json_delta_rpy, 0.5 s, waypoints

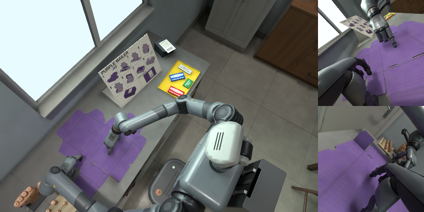R 534 89 16, 12 3 -99, -1 100 3, 69, tips 17 -12 122, 29 102 124, 6 44 75, -13 40 67. L 624 298 35, 3 -12 -99, -32 94 -12, 33, tips 17 -13 110, 27 -80 111, 6 -44 75, -13 -40 67. Camera 189 248 1232, 19 -40 -90, -83 -55 6

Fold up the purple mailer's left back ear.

{"right": {"position": {"x": -0.4, "y": -3.2, "z": -18.2}, "rotation": {"roll": -0.7, "pitch": 0.4, "yaw": -0.4}, "grip": 0.56, "thumb": {"thumb_x": 5.0, "thumb_y": 15.2, "thumb_z": 4.0}, "index": {"index_x": -0.9, "index_y": -14.3, "index_z": 2.8}, "middle": {"middle_x": 0.0, "middle_y": 0.5, "middle_z": -0.1}, "ring": {"ring_x": 0.1, "ring_y": 0.0, "ring_z": -0.1}}, "left": {"position": {"x": 8.8, "y": 0.5, "z": -26.2}, "rotation": {"roll": 0.4, "pitch": -0.3, "yaw": 0.5}, "thumb": {"thumb_x": 0.1, "thumb_y": -0.2, "thumb_z": 0.2}, "index": {"index_x": 0.5, "index_y": 0.4, "index_z": 0.6}, "middle": {"middle_x": 0.0, "middle_y": 0.0, "middle_z": 0.1}, "ring": {"ring_x": 0.0, "ring_y": 0.0, "ring_z": 0.4}}}
